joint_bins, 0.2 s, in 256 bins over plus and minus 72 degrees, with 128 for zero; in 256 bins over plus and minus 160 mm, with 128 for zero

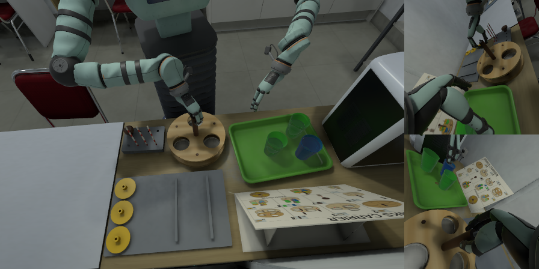R joints 51 40 -74 115 46 -85 96, 404 -54 174, 0 -1 -100, 95 32 0, 19, tips 13 23 105, 20 55 105, 5 55 105. L joints 34 60 -45 107 91 -60 -3, 433 198 203, 0 0 -100, -49 87 0, 81, tips 13 10 103, 18 -89 104, 3 -89 105. Torso joints 343. Base. Camera 829 -149 756, -51 14 -85, 33 94 -4

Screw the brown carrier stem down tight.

139 138 119 123 138 172 73 76 128 126 128 128 129 128 128 131 128 128 128 128 128 128 128 128 255 128 128 128 128 128 128 128 128 128 128 128 128 128
